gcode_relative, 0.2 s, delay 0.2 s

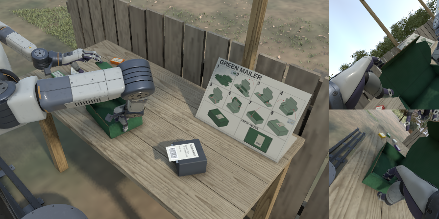R 469 -62 47, 1 8 -100, 8 99 8, 32, tips 15 23 124, 23 70 125, 6 70 125, -10 40 62, -22 40 56. L 479 178 223, 64 -27 -72, -65 30 -69, 77, tips 15 -3 124, 24 -98 124, 7 -94 126, -10 -40 64, -21 -39 57. Base. Camera 28 -958 956, 46 61 -64, 80 -61 -1

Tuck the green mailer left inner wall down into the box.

T1 G91 G1 X-1.8 Y-2.6 Z30.4 A7.6 B-0.6 C-2.1 S31.9
T2 G91 G1 X7.9 Y37.9 Z-14.6 A2.4 B7.6 C2.9 S74.4
T2 M100 (index) 0.2 5.3 1.0
T2 M100 (middle) -0.1 1.3 0.4
